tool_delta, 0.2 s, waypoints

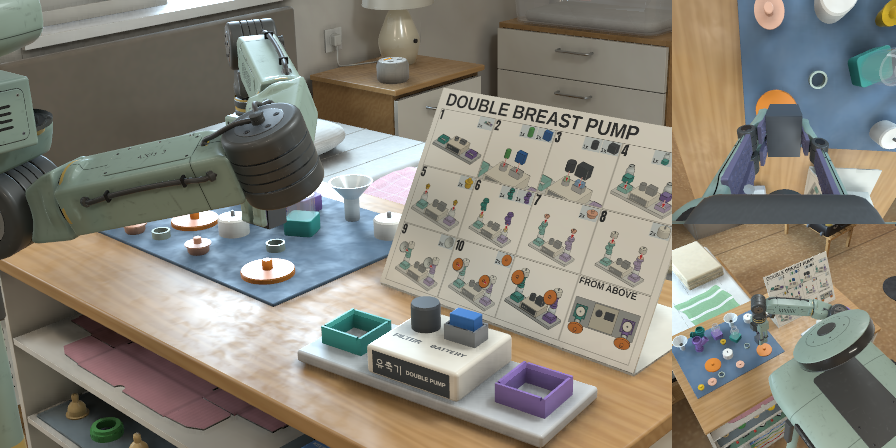R -133 528 1474, 0 100 0, 68 0 73, 35. Base. Camera 634, -2 35 93, 100 5 0

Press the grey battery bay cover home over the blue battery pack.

R447489494501501505489 B500500500
